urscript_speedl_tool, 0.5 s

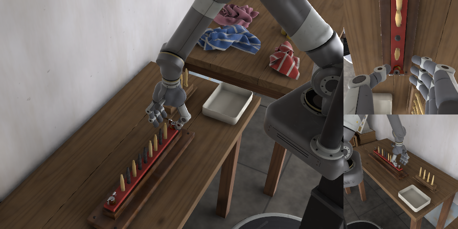R -1 1030 1139, -3 100 2, -87 -3 49, 51, tips 0 -38 176, 30 36 178, 0 36 178, -30 36 178. Base. Camera 1965, 1 66 75, 100 -1 0

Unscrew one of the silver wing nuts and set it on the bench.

speedl(in_tool([-0.025, -0.019, 0.000, 0.00, 0.00, 0.00]), a=5)
rq_move(169)
set_thumb([0.000, 0.000, 0.000])
set_index([0.000, 0.000, 0.000])
set_middle([0.000, 0.000, 0.000])
set_ring([0.000, 0.000, 0.000])
set_base([0.000, 0.000, 0.000])
